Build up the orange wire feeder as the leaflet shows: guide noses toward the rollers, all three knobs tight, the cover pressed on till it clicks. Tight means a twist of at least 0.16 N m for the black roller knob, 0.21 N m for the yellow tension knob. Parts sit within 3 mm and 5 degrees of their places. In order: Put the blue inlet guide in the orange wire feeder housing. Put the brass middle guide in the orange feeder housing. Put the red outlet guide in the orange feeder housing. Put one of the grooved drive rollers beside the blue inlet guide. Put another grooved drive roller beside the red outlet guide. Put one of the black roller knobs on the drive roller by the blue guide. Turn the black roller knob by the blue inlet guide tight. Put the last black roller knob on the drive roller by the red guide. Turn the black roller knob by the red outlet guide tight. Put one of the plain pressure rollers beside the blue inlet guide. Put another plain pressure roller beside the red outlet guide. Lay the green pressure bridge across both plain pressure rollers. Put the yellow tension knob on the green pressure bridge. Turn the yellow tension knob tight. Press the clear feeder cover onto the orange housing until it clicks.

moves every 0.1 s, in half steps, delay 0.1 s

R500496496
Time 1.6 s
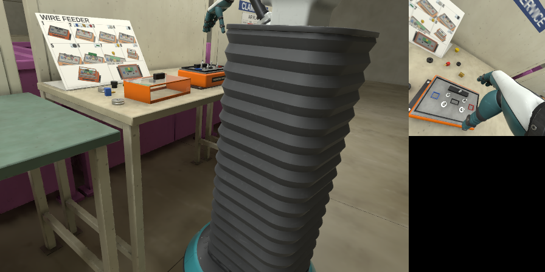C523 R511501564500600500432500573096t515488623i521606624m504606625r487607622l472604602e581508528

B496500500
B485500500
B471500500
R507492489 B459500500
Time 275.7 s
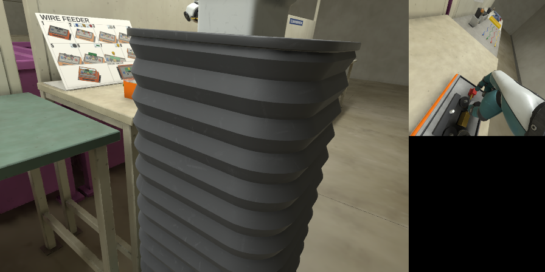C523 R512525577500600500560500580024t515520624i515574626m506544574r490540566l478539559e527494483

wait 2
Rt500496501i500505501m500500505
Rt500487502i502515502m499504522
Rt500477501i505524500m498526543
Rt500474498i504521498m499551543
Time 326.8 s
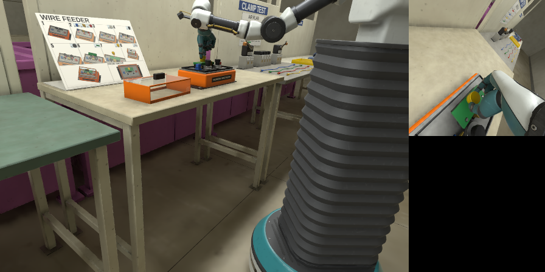C523 R500531572500600500530500595014t516526624i515566625m506545563r490543556l478542551e569497526

R502496496500472500500t500499500i500501500
R502496496500448500500t500497500i500503500
R504496498500418500500t499495500i500504500
R504496500500396500500
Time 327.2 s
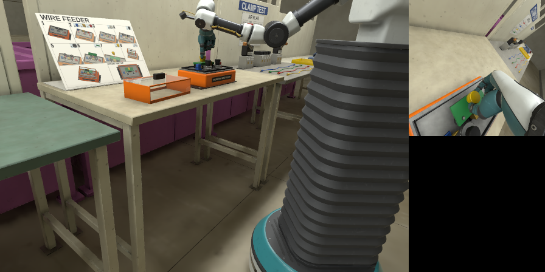C523 R501531572501600500486501599021t516522624i515571625m506545563r490543556l478542551e577505528

R504496500500384502500i500501500
R502496498500382502500m500499505r500499502l500500503
R502496498500380502500m500498507r500498506l500499504
R500496498500382502500m500498508r500498504l501498506
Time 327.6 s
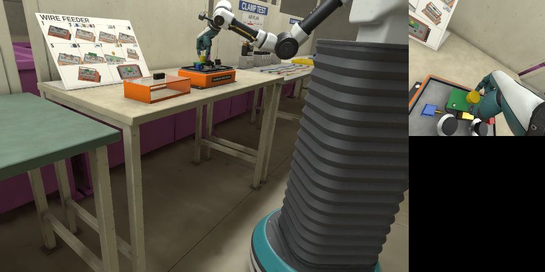C523 R501531572501600500416500555021t516521624i515572625m506543569r490542560l478541554e593513542

R502494498500384502500i500501500m500500506r500498506
R502494496498388502500r500499505l500500502
R502494498498390500500l500500502
R502494498498396500500m500500501r500500502
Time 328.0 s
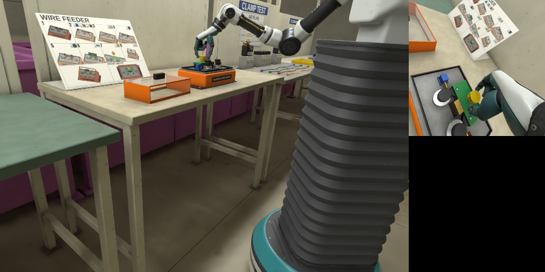C523 R501531572501600501401501487022t516521624i515573625m506543573r490540565l478540558e599506559

R500494498496402502500m500500501
R500496500496404500500
R502494500498406500500l501499501
R502494496498420502500
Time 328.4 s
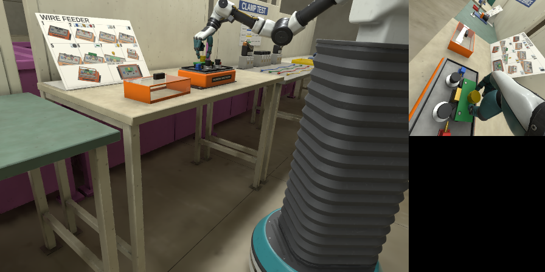C523 R501531572500600500438500422022t516521624i515573625m506543574r490540566l479539560e587495561

R502494496498444502500
R504494496500470500500
hold
hold
